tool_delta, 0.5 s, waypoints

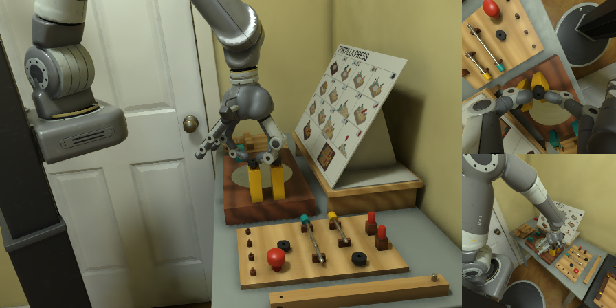R 14 311 746, 0 100 0, -86 0 52, 19, tips 0 -23 158, 30 125 157, 0 20 160, -30 124 157. Base. Camera 461, -4 36 93, 99 11 0

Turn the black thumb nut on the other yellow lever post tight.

R500500502500501509485t500503498i500493506m500494497r500492506 B500500500
